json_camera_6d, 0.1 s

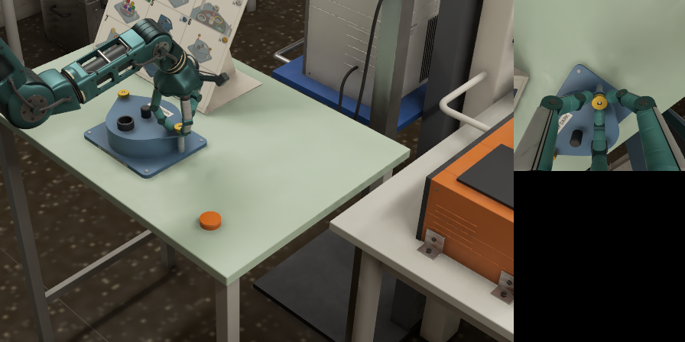R -161 -97 1792, -2 79 61, -61 48 -63, 24, tips 0 -20 152, 18 10 152, -18 10 152. Base. Camera 1979, 1 -79 -61
{"arm": {"position": [-0.161, -0.097, 1.792], "rotation": [0.795, 0.380, -0.472, -0.606, 0.479, -0.635], "gripper": 0.024, "thumb": [0.000, -0.020, 0.152], "index": [0.018, 0.010, 0.152], "middle": [-0.018, 0.010, 0.152]}, "base": [0.000, 0.000, 0.000]}

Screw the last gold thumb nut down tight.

{"arm": {"position": [-0.161, -0.096, 1.791], "rotation": [0.981, 0.129, -0.144, -0.193, 0.597, -0.779], "gripper": 0.033, "thumb": [0.000, -0.025, 0.152], "index": [0.022, 0.013, 0.152], "middle": [-0.022, 0.012, 0.152]}, "base": [0.000, 0.000, 0.000]}
